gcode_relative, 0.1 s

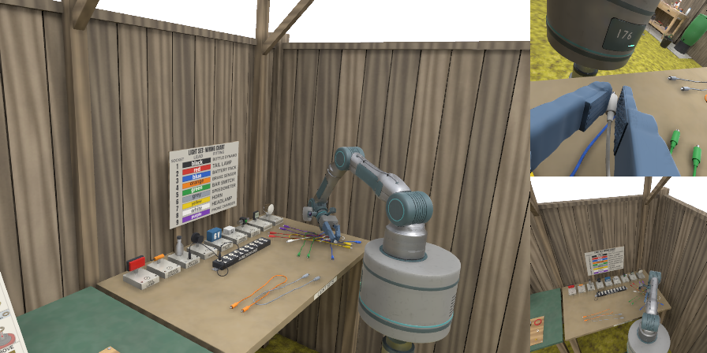R 377 -209 911, -65 67 -35, 68 73 12, 10. Base. Camera -196 1503 1619, 48 -85 -23, -87 -50 5

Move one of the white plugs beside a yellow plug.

G91 G1 X-7.9 Y-4.9 Z-4.7 A0.0 B0.3 C4.2 S5.7
